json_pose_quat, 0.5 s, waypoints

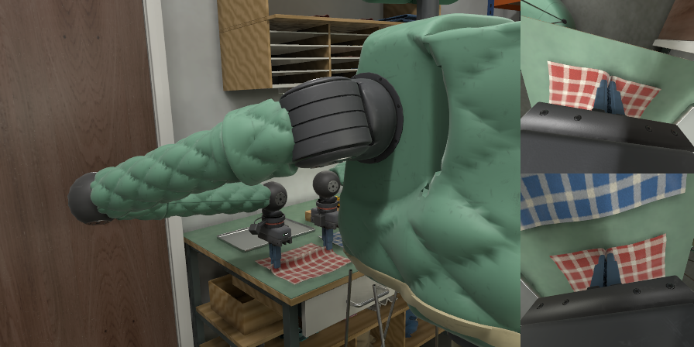R 556 -198 829, 0 0 -100, -100 -2 0, 2. L 554 17 829, 0 0 -100, 100 2 0, 3. Base. Camera -430 707 1346, 82 -54 -19, -56 -83 -6
{"right": {"position": [0.556, -0.198, 0.829], "rotation": [0.002, -0.714, 0.700, 0.002], "gripper": 0.002}, "left": {"position": [0.554, 0.017, 0.829], "rotation": [0.000, -0.701, -0.713, 0.000], "gripper": 0.003}, "base": [0.000, 0.000, 0.000]}

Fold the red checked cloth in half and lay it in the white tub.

{"right": {"position": [0.556, -0.198, 0.872], "rotation": [0.001, -0.714, 0.700, 0.002], "gripper": 0.000}, "left": {"position": [0.554, 0.017, 0.872], "rotation": [0.000, -0.701, -0.713, 0.001], "gripper": 0.006}}
